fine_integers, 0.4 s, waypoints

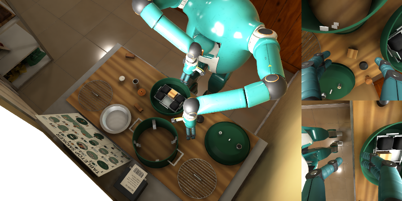R 296 36 989, 1 0 -100, 100 6 1, 45, tips 0 -31 145, 12 31 146, -12 31 146. L 511 202 983, 0 1 -100, -64 -77 0, 108, tips 0 66 146, 12 -60 147, -12 -58 147. Base. Camera 863 375 2087, -27 -33 -90, -68 73 -6
29581,3644,98890,21579,22801,94,4502,0,-3146,14501,1151,3064,14644,-1152,3069,14618,51055,20199,98323,-29498,10646,77,10836,0,6646,14564,1152,-5978,14675,-1152,-5822,14676,0,0,0

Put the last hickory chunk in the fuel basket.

26544,4206,97972,21594,22812,-18,4548,0,-3101,14495,1151,3000,14637,-1151,3023,14616,49240,20484,93047,-28734,12692,76,7803,0,5258,14593,1152,-4032,14672,-1151,-3885,14670,0,-7,0
